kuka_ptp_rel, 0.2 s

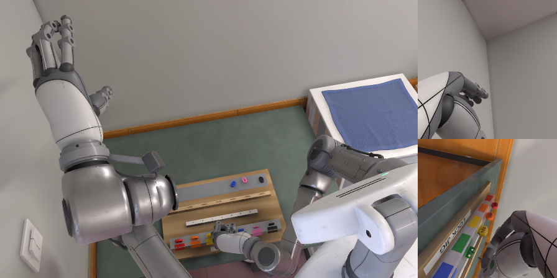R joints 47 32 -110 112 -33 -95 44, 497 -78 66, 76 -50 -42, 55 83 0, 0, tips 19 47 122, 20 57 123, 7 49 68, -11 46 60. L joints 83 10 15 137 17 -102 37, 503 147 853, 77 -62 -17, -35 -19 -92, 104, tips 9 10 133, 25 -112 135, 6 -113 135, -11 -113 131. Torso joints 811. Base. Camera -7 313 1235, 52 -39 -76, -66 -75 -8

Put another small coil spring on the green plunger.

R: PTP_REL {A1 -0.27, A2 -0.33, A3 -0.76, A4 0.18, A5 -1.37, A6 -0.26, A7 -0.59}
L: PTP_REL {A1 0.03, A2 -0.01, A3 -0.03, A4 -0.06, A5 -0.03, A6 0.03, A7 0.00}
